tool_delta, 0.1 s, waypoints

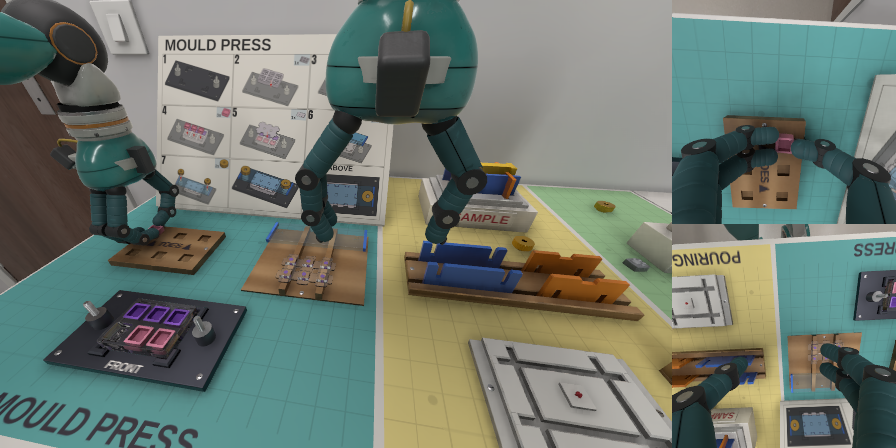R 39 124 182, 0 100 0, -99 0 14, 79, tips 0 -49 145, 12 47 147, -12 47 147. L -278 228 310, 0 100 0, 15 0 99, 11, tips 0 15 129, 12 -13 131, -12 -13 130. Base. Head -12 34. Camera 242, 0 57 82, 100 0 0

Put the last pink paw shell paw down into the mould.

R500501500500500499501t500500500i500500500m500500500 L499499483500500500489t500496498i500504498m500504499 B500500500 E502499
